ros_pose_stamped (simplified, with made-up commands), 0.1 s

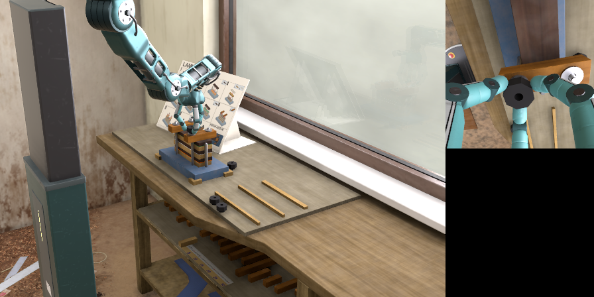R 458 269 199, 0 0 -100, 78 -63 0, 33, tips 0 -25 153, 21 12 153, -22 13 153. Base. Camera -487 -1534 926, 48 80 -37, 86 -51 0
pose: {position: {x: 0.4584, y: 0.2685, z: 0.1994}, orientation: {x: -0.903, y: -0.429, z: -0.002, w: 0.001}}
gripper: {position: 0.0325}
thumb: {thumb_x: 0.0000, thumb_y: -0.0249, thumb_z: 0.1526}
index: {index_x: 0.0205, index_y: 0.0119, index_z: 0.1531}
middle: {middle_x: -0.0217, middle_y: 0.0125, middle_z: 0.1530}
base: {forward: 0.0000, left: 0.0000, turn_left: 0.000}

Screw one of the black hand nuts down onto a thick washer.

pose: {position: {x: 0.4585, y: 0.2686, z: 0.1993}, orientation: {x: -0.942, y: -0.336, z: -0.002, w: 0.001}}
gripper: {position: 0.0163}
thumb: {thumb_x: 0.0000, thumb_y: -0.0179, thumb_z: 0.1496}
index: {index_x: 0.0105, index_y: 0.0059, index_z: 0.1481}
middle: {middle_x: -0.0107, middle_y: 0.0065, middle_z: 0.1480}
